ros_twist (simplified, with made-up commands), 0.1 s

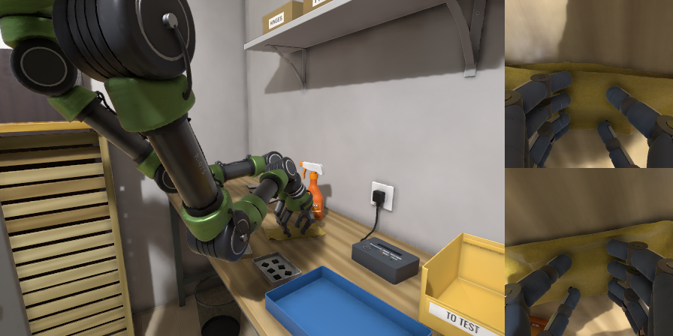R 645 -83 822, 9 17 -98, -78 62 4, 34, tips 0 -26 145, 12 25 147, -12 25 146. L 679 -37 821, -12 -12 -99, 82 -58 -3, 34, tips 0 26 145, 12 -25 147, -12 -25 146. Camera -73 -571 1237, 70 67 -22, 69 -73 -2

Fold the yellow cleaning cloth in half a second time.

right_twist: {linear: {x: 0.000, y: 0.000, z: -0.011}, angular: {x: 0.00, y: 0.00, z: 0.00}}
right_gripper: {position: 0.034}
right_thumb: {thumb_x: 0.000, thumb_y: 0.000, thumb_z: 0.000}
right_index: {index_x: 0.000, index_y: 0.000, index_z: 0.000}
right_middle: {middle_x: 0.000, middle_y: 0.000, middle_z: 0.000}
left_twist: {linear: {x: 0.001, y: 0.001, z: -0.016}, angular: {x: 0.00, y: 0.00, z: 0.00}}
left_gripper: {position: 0.034}
left_thumb: {thumb_x: 0.000, thumb_y: 0.000, thumb_z: 0.000}
left_index: {index_x: 0.000, index_y: 0.000, index_z: 0.000}
left_middle: {middle_x: 0.000, middle_y: 0.000, middle_z: 0.000}
